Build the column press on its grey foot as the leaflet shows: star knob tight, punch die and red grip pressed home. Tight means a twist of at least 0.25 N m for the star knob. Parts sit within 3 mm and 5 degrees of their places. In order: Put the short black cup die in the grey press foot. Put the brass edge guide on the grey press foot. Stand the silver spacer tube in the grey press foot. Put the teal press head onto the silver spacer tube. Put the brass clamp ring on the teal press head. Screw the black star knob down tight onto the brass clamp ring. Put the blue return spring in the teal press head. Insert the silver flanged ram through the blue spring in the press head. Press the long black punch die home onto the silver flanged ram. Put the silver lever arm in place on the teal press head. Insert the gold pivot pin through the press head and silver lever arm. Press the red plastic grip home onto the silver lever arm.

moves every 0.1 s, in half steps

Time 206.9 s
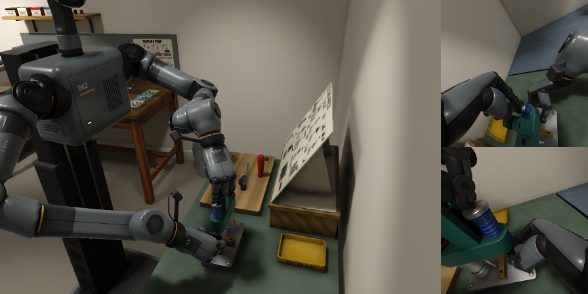C529 R487661416536565568577521440003t516533623i525559625m506545563r486543556e370593380 L489628420500600499463501593000t512452620i523458622m506454561r486457555e476595532

R500500500 Lt505494498i499506497m500501504r500501503
R499502498 Lt507484493i499515491
R497504499 Lt507483493i499517490m500501501
R497506499 Lt507484493i499515491m500500499r500500499
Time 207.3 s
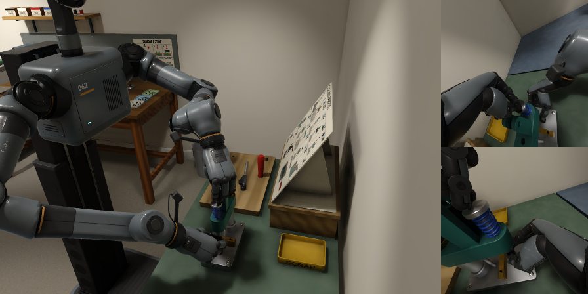C529 R487662416536564568577520440003t516533623i525559625m506545563r486543556e370593380 L489628420500600499463501593000t512450619i523460620m506455565r486457558e476596532

Rt507520493i498479491 Lr500500499
R498504501t507518494i499482493
hold
Rt505519493i498480492
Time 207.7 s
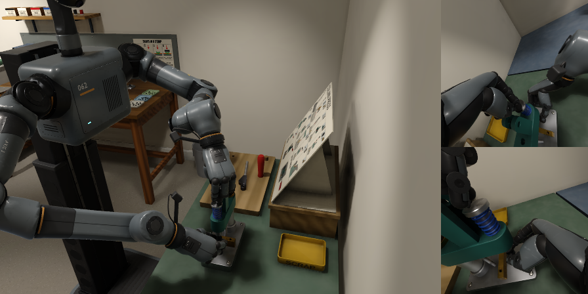C529 R487662416536564568577520440004t518532623i525559625m506545563r486543556e369594380 L488628420500600499463501593000t512450619i523461620m506455564r486457557e476596532

Rt505522492i498478490 Lt506486494i499512493m500500499r500499499
Rt504519493i498481492 Lt505493498i500505498m500500497r500499498
R500500500t502507498i500493498 Lt504501501i500498501r500499498
R500498500t500499500i500501500 Lt503508503i501491503m500501500r500500501
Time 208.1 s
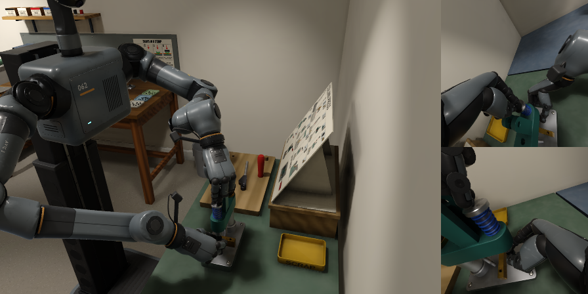C529 R487662416536564568577520440004t518532623i525559625m506545563r486543556e369594380 L488628420500600499463501593000t512451620i523458622m506454562r486457555e476596532

Ri500502500 Lm500501505r500502505
Rt500499500i500502500 Lt503505502m500501508r500503507
Rt501498500i500502500 Lt502504501m500501508r500502507
Rt501495500i501505500m500500501r500500501 Lm500501506r500501505
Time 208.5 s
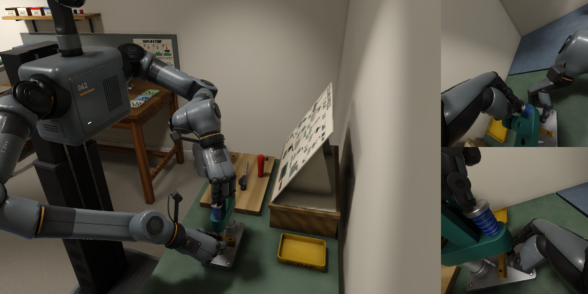C529 R487662416536564568577520440008t518529624i525562625m506545563r486543556e369593380 L488628420500600499463501593000t511454621i523457622m506456570r487459563e476596532

Rt500492500i501508500m500499505r500499505 Lr500500503
Rt499495500m500498507r500497506 Lm500500502
Rt499498500i500503500m500499508r500498507 Lt501503501
Rm500500506r500499505 Lm500499500
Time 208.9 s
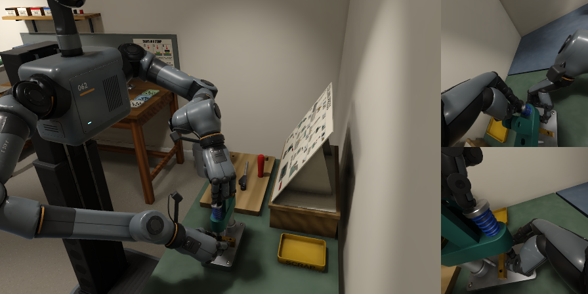C529 R487662416536564568577520440017t517523624i526569625m506544571r487540564e370593380 L488628420500600499463501593000t511454620i523457622m506457573r487459565e476596532

Rm500500504r500500504 Lm500500499
Lt501503501m500500499r500500499
Rm500500501
Rm500500501
hold
R500502500 Lt501503501m500500499
hold
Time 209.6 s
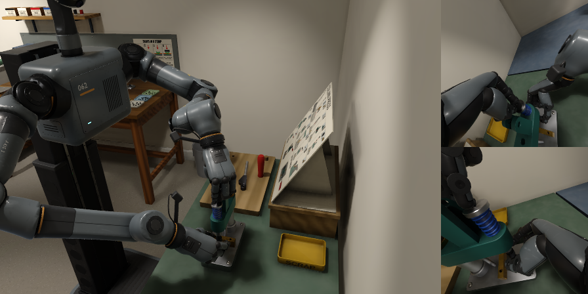C529 R487662416536565568577520440016t517523624i526569625m506543575r487540566e370593380 L488628420500600499463501593000t511455620i523457622m506456572r487459564e476596532

Lt500503500
hold
Lr500500499
L500498500t501502501i501494502m500500499
L500490500m500500498r500500498
L500478500
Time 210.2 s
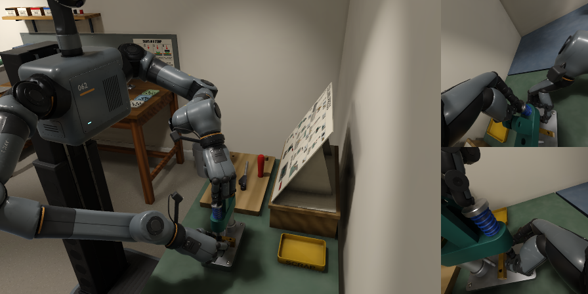C529 R487663416536564568577520440016t517523624i526569625m506543575r487540566e370594380 L489627420500600499463501593000t510455620i523457622m506456570r487459563e476595531

L500462500
L498452501
L498456501t500502500
L498470501
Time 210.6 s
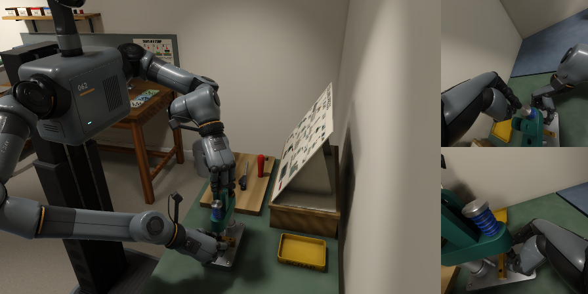C529 R487663416536564568577520440016t517523624i526569625m506543575r487540566e370594380 L488620420500600499463501593000t510455620i523457622m506456569r487459562e477592531

L500484500
Lt501502501
hold
hold
Li501491503
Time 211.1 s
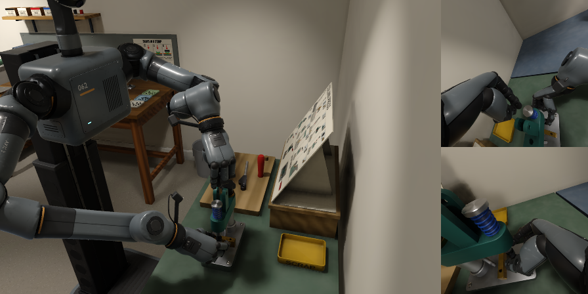C529 R487663416536564568577520440016t517523624i526569625m506543575r487540566e370594380 L489617420500600499463501593000t510456620i523457622m506456569r487459562e478591530

Lt499512503i502476506m500501511
Lt500535505i504456505m500492533r500500501
Lt500543503i505449501m500457552r500500503
Lt502542498i504457495m500443542r500500505
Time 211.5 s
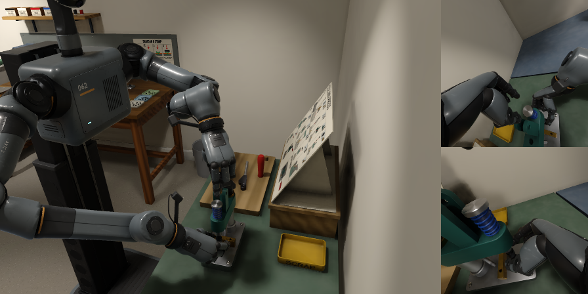C529 R487663416536564568577520440016t517523624i526569625m506543575r487540566e370594380 L488617420500600499463501593034t509485625i526420629m506448605r487459563e478591530

Lt504526497
Lt505514497m500477502
Lt503508499m500486500
Lt502504499
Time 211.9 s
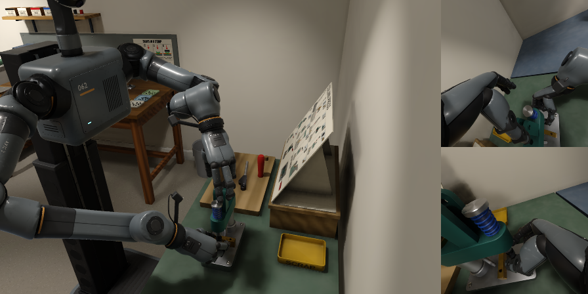C529 R487663416536564568577520440016t517523624i526569625m506543575r487540566e370594380 L488617420500600499463501593096t514511622i529398625m506399625r487459567e478591530

L501500502t501490502i500501501m500505500
R497500495 L504496512500496500500t501483502i499506500m500511499
R492500486 L510490522500492500500t501482501i499510500m500511499
R487500475 L517484541503486501500t501487500i499510500m500510500e510492531
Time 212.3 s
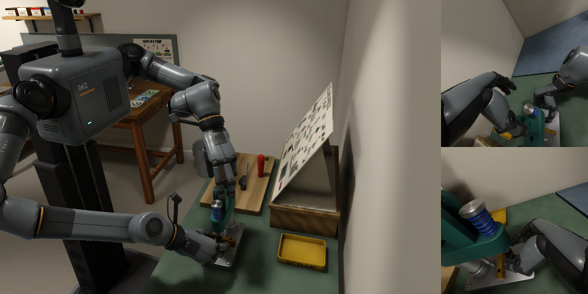C529 R486663415536564568577520440016t517523624i526569625m506543575r487540566e369593380 L489616422500600499461501592076t515497623i528405625m506405624r487459567e478591532

R482498467 L524482557504480500500t501488500i499510499m500512500
R481498465 L532484576504474500500t501488500i499510499m500512500
R481500465 L537494589504470500500t501494500i499510499m500512500
R487500475 L539510595504466498500t500496500i499507500m500506500
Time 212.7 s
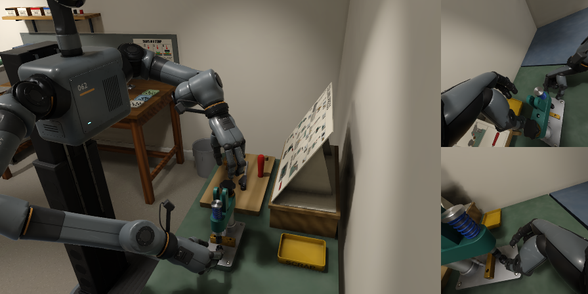C529 R482662407536564568577520440016t517523624i526569625m506543575r487540566e366589378 L496613438500600502445499583050t517484623i527417624m506419624r487459567e480591544

R491500484 L538528596504464498500t500498500i499505500m500505500
R498500492 L535544595506464499500i500505500m500504500
R500500496 L534556593507464501500i500501500m500502500e485518569
L529562589505466502500t501490499i500505500m500505499r500500498e481516567
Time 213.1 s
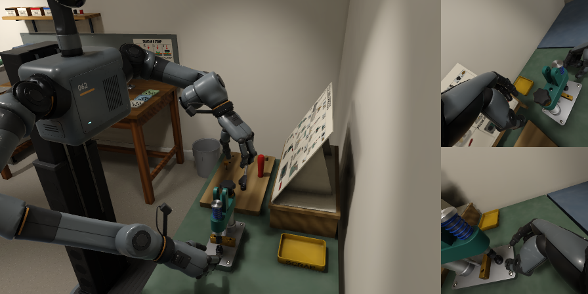C529 R481662405536564568577520440016t517523624i526569625m506543575r487540566e365587378 L503622458500600505424497565042t517483623i526423624m506424624r487459567e478595559

L527568588505466502500t500498500i500501500m500501500r500501500
L523572585504466500500t500491499i500505500m500505499r500500499
L519574583504468498500t499504501i500500501m500498501r500500501
L513578579504468495500
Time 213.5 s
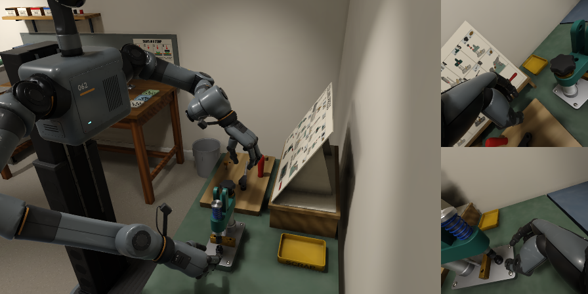C529 R481662405536564568577520440016t517523624i526569625m506543575r487540566e365587378 L508637477499600507411496545032t517476623i526427625m506428624r487460566e472600573

L508582575504468495500i500498500m500497501
L506586567504470495500
L504584559503474494500e470520530
L501572545502480495500
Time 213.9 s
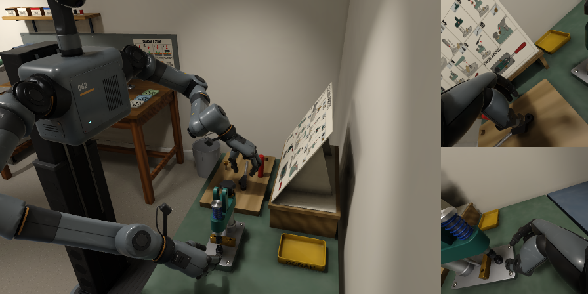C529 R481662405536564568577520440016t517523624i526569625m506543575r487540566e365587378 L510652490500600509403498526040t516481624i526425625m506425625r487460567e464606581

L501558531502486495500
L501538518501492497500
L499522507500496500500
L499510503500498500500
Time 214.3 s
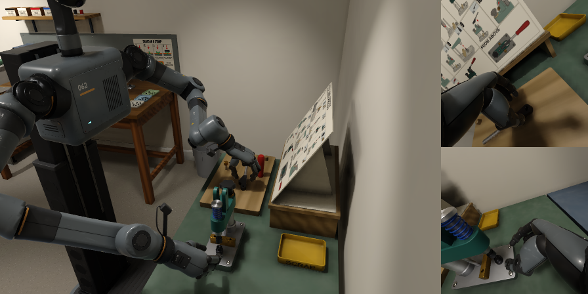C529 R481662405536565568577520440016t517523624i526569625m506543575r487540566e365587378 L510664496502600510401500517040t516481624i526425625m506425625r487460567e461608583

hold
L500500500
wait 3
Rt500499500i500502500m500500501
Rt499490502i501512502m500502514
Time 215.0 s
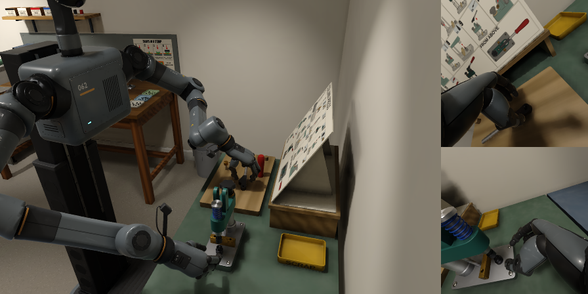C529 R481662405536565568577520440017t517523624i526570625m506543576r487540566e365587378 L510664496502600510401500517040t516481624i526425625m506425625r487460567e461609583

Rt499477501i502523501m500514533
Rt500472499i503531498m500543545
Rt501474497m500554534
Rt501483497m500548516
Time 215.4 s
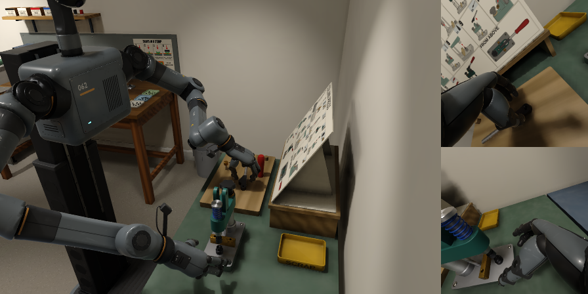C529 R481662405536565568577520440078t517495624i528600625m506580622r487540566e365587378 L510664496502600510401500517040t516481624i526425625m506425625r487460567e461609583

Ri501506498m500524501
Rm500512499
hold
L500502500
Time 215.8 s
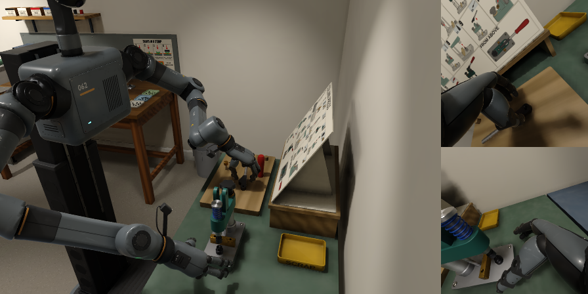C529 R481662405536565568577520440096t517487622i529606623m506607624r487540566e365587378 L510664496502600510401500517040t516481624i526425625m506425625r487460567e461609583

L501506502
L499514503
L500522504500498500500
L500526504
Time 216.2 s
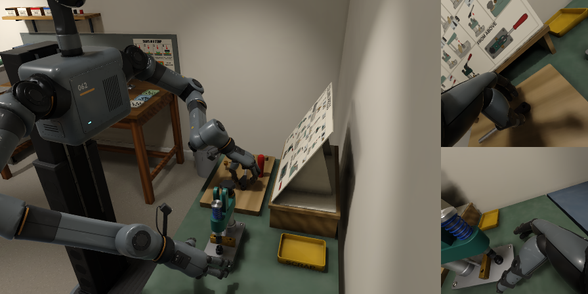C529 R481662405536565568577520440096t517487622i529606623m506607624r487540566e365587378 L510668497502600510401500516040t516481624i526425625m506425625r487460567e460610583

L500526504t501498500m500501500
L499522503t501493500i500505500m500506500
L500516500
L500508500t500494500i500505500m500506500
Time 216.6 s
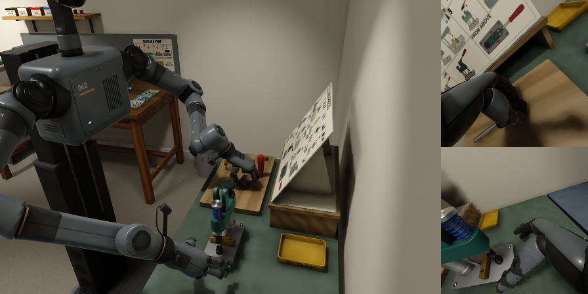C529 R481662405536565568577520440096t517487622i529606623m506607624r487540566e365587378 L510672497502599510401500516029t517475624i526429625m506430625r487460567e459611582

Lt500495500i500505500m500506500
Lt500496500i500505500m500506500
Lt500496500i500505500m500506500
Lt500495500i500505500m500506500
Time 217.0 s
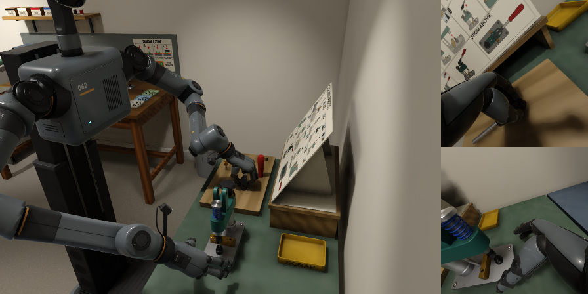C529 R481662405536565568577520440096t517487622i529606623m506607624r487540566e365587378 L510672497502600510401500516018t517471624i525435625m506437625r487460567e459611582

Lt500495500i500505500m500506500
Lt500498499i500501500m500502499
Lt501486495i500505498m500506496r500500499
Lt502475490i499511496m500511494r500500497
Lt504469487i499515495m500515493
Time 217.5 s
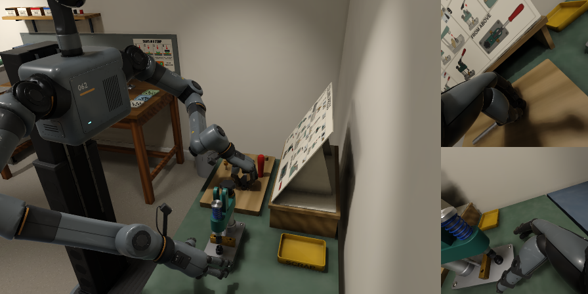C529 R481662405536565568577520440096t517487622i529606623m506607624r487540566e365587378 L510672497502600510401500516015t517469623i525436624m506438625r487460566e459611582

Li499515495r500500497
Lm500515493r500500497
hold
Lr500500497
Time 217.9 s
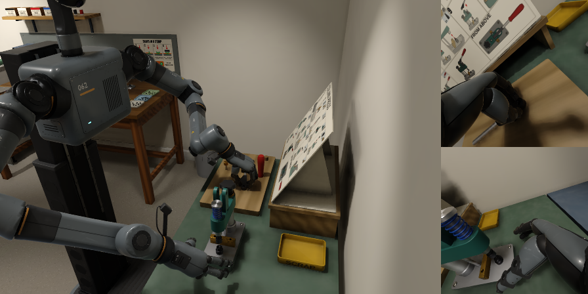C529 R481662405536565568577520440096t517487622i529606623m506607624r487540566e365587378 L510672497502600510401500516014t517468623i525436624m506439624r487459561e459611582

Rt500501500i500498501m500499500
R498498501497500499500t500506502i499488502m500493501 L500496500r500500497
R497496504495502498500t500511502i498483502m500488501 L500492500
R494490506489504497500t500515501m500488500 L500480500501498502500
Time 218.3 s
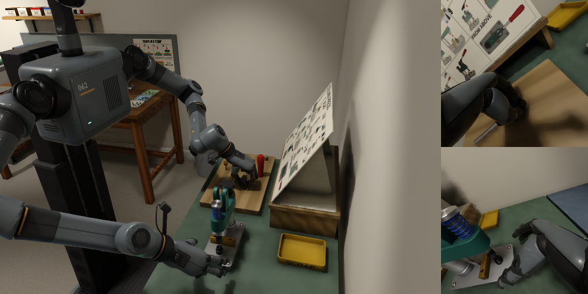C529 R481662405537566565577518438084t517495624i528592625m506598625r487540566e364588378 L510671497501600510401500516014t517468623i525436624m506439625r487459558e459611582

R491484509482506496500t500513500i499490499m500489499 L499464498500496504500r500499499e513486500
R487478509475508495500t500510500i499490500m500489500e470516507 L499450494498492508500e518484495
R485472510469510494500t499510500i499489500m500488500e470516507 L499440489497488515500e518486488
R485468510467512493500t499514500i499488500m500488500e471516509 L498432483498484522500t504472488r500499499e523488476
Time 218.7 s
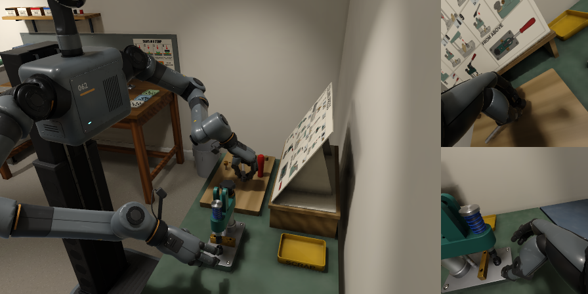C529 R479658406542575551573505432060t517508624i527582625m506586625r487540567e358592380 L510662496494600508401494510013t517467623i525436624m506439625r487459557e462608582

R482470509466514491500t500511500i499488500m500488500e478516510 L498432479496480527500
R481470508464512492500t500510500i499495500m500488500e481514508 L495432473496478530500i499516494m500512494r500499499
R482470509464510492500t500505500i500498500m500497500e488512507 L497434472494476531500
R484470509464510492500t500505499i500495499m500497499r500500499 L497436472494476531500
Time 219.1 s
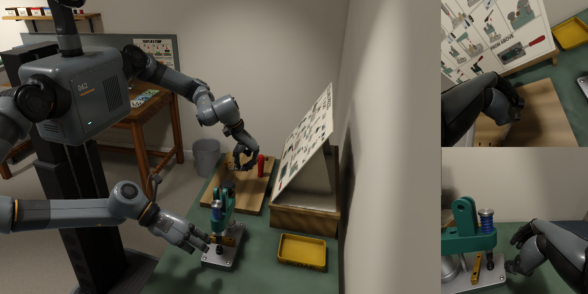C529 R475650407551583522566479428036t517521624i526572625m506573625r487540566e354595382 L508646490471596500405471492012t516466623i525436624m506440625r486457556e467607574

R483470507462508493500t500500499i500497500m500497500r500500501 L495436473494476531500e525486457
R483472507463506495500t500501500i500499500m500499500r500500501 L495436473493476529500e530470468
R486472508463504495500t501510498i500496499m500495499r500500499 L495436473492476527500e533454478
R488474507462502493500t500501500i500500499m500498500r500500499 L496436475492474527500e533446485
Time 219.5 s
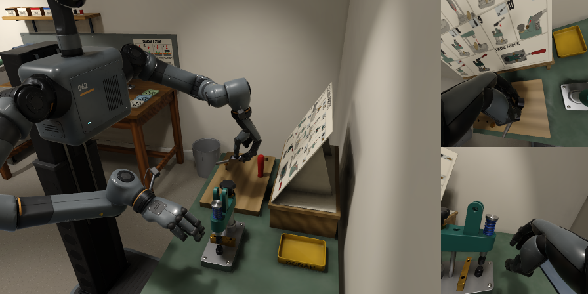C529 R472644408556583496561456434026t517526623i525567624m506570624r487540566e353597382 L507633484452587487416451478012t515466623i525436624m506440625r486457556e473601566

R488474507462500493500t500503500i500498500m500497500 L496436475489474526500e530444488
R488476507461498496500t501509498i500495499m500495499r500500498 L494438476489474526500t507473489m500514493e526446493
R489476506461498496500t500501500i500501500m500499500r500500501 L494436476488472525500e522446495
R490478507461496496500t500497501i500503501m500502501 L495436473490472524500e520442496
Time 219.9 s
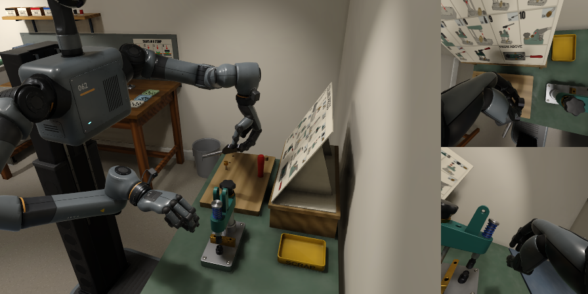C529 R469638408559576473560437451020t517530622i525566624m506567624r487540566e354598383 L505619478442575469433434467012t516466623i525436624m506440625r486457556e479590565

R491480509461496496500m500503501 L495438469490470524500e519440492
R492482511461496496500 L493438465493470524500e517440489
R495484512464496497500 L494438460494470523500e514444483
R495486512463496495500 L495442453494470523500e513454470
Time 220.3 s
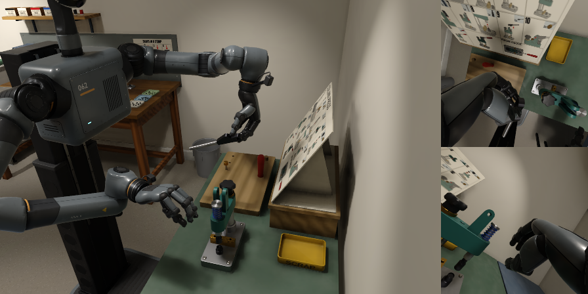C529 R468635410561566457559425470028t517525624i526569625m506569625r487540567e356600383 L504607470439564454451423459012t516466623i525436624m506440625r486457556e483577562

R494486514461498496500 L495444444497472524500e510470456
R495488516461498496500 L495452439503472526500e509480441
R498490517461498496500 L495456435503474528500e509464436
R499494519463496495500 L496470434504474529500t508473489i499516494e505462441
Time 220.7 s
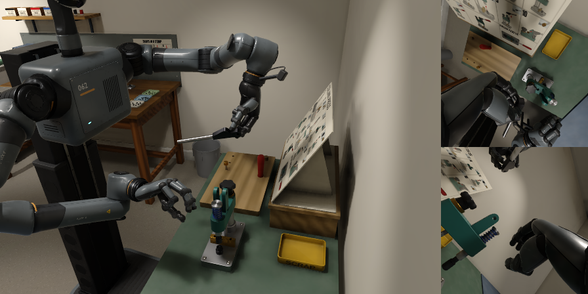C529 R467631413564546439556417497028t517525624i526569625m506569625r487540567e359603385 L503596455439551439480416450012t516466623i525436624m506440625r486457556e485570551

R501494522463498495500 L497480440506474528500e500478441
R501492527462498493500 L497498452505474527500
R502492529462498493500 L497518465501474527500
R503494530461498496500 L496540484499472528500
